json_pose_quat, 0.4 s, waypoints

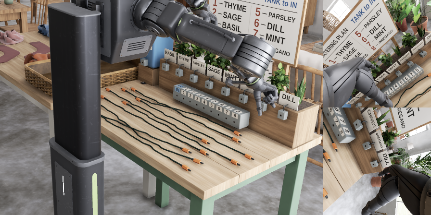R 446 -368 193, 5 -40 -92, 99 14 0, 61, tips 13 -11 103, 13 89 104, 5 36 62, -8 33 56, -18 32 50. L 487 -22 377, 0 0 -100, -100 0 0, 60, tips 13 11 103, 13 -88 104, 5 -36 63, -8 -34 55, -18 -32 51. Base. Camera -832 -1236 826, 61 68 -39, 75 -65 4
{"right": {"position": [0.446, -0.368, 0.193], "rotation": [0.153, 0.640, 0.741, -0.135], "gripper": 0.061, "thumb": [0.013, -0.011, 0.103], "index": [0.013, 0.089, 0.104], "middle": [0.005, 0.036, 0.062], "ring": [-0.008, 0.033, 0.056], "little": [-0.018, 0.032, 0.050]}, "left": {"position": [0.487, -0.022, 0.377], "rotation": [0.000, 0.707, -0.707, -0.002], "gripper": 0.060, "thumb": [0.013, 0.011, 0.103], "index": [0.013, -0.088, 0.104], "middle": [0.005, -0.036, 0.063], "ring": [-0.008, -0.034, 0.055], "little": [-0.018, -0.032, 0.051]}, "base": [0.000, 0.000, 0.000]}

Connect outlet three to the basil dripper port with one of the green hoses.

{"right": {"position": [0.446, -0.362, 0.189], "rotation": [0.154, 0.640, 0.741, -0.135], "gripper": 0.050, "thumb": [0.013, -0.004, 0.104], "index": [0.013, 0.077, 0.100], "middle": [0.005, 0.036, 0.063], "ring": [-0.009, 0.033, 0.056], "little": [-0.018, 0.033, 0.050]}, "left": {"position": [0.485, -0.004, 0.368], "rotation": [-0.006, 0.704, -0.710, -0.008], "gripper": 0.052, "thumb": [0.013, 0.004, 0.104], "index": [0.013, -0.080, 0.103], "ring": [-0.009, -0.034, 0.056], "little": [-0.017, -0.033, 0.051]}}
